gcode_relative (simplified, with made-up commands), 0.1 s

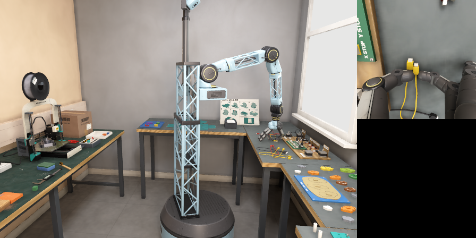R 687 44 7, 0 0 -100, -94 34 0, 8, tips 0 -18 158, 30 117 164, 0 13 160, -30 116 163. Base. Camera -506 -1774 635, 19 96 -21, 98 -19 0

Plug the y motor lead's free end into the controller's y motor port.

G91 G1 X0.0 Y0.2 Z0.8 A0.0 B0.0 C0.0 S0.0
M100 (index) 0.0 1.4 -1.4
